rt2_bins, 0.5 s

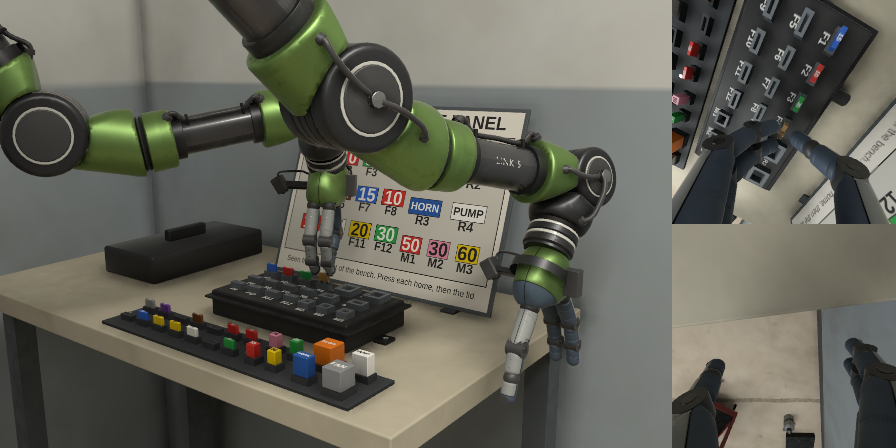R 569 -399 5, 0 0 -100, 100 0 0, 126, tips 0 -75 146, 12 74 147, -12 74 147. L 570 -56 80, -10 -3 -99, 90 41 -11, 11, tips 0 15 145, 12 -14 146, -12 -13 146. Base. Camera -225 -773 376, 73 64 -22, 66 -75 -1

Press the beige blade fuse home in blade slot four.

0 128 128 128 128 128 128 0 128 128 128 128 128 128 128 128 128 125 128 131 132 112 67 233 128 128 128 128 128 128 128 128 128 128 128 128
